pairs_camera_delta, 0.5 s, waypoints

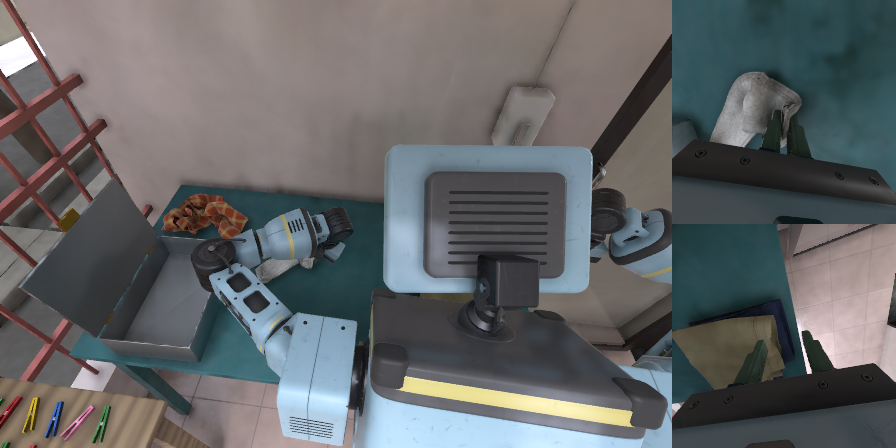R 526 114 811, -2 67 74, 99 11 -7, 49. L -70 104 1028, -35 50 79, 83 56 3, 9. Base. Camera 1569, 2 -68 -74

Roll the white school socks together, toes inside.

R: position x=+0 y=+0 z=+0 | L: position x=+33 y=+10 z=-12 rotation rx=+0.0 ry=+0.1 rz=-0.1 grip=-1 | base forward=+0 left=+0 turn_left=+0.0
